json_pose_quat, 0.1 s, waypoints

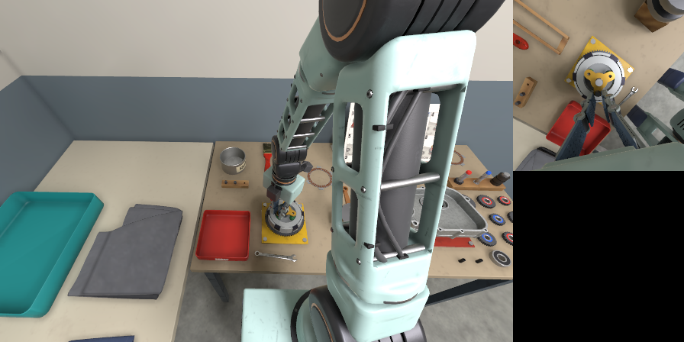R 352 73 121, 0 0 -100, -64 -77 0, 16. Base. Camera -4 136 753, 63 1 -77, 2 -100 0
{"arm": {"position": [0.352, 0.073, 0.121], "rotation": [0.001, -0.941, 0.339, 0.000], "gripper": 0.016}, "base": [0.000, 0.000, 0.000]}

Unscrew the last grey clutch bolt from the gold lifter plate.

{"arm": {"position": [0.355, 0.076, 0.121], "rotation": [0.002, -0.759, 0.651, 0.000]}}
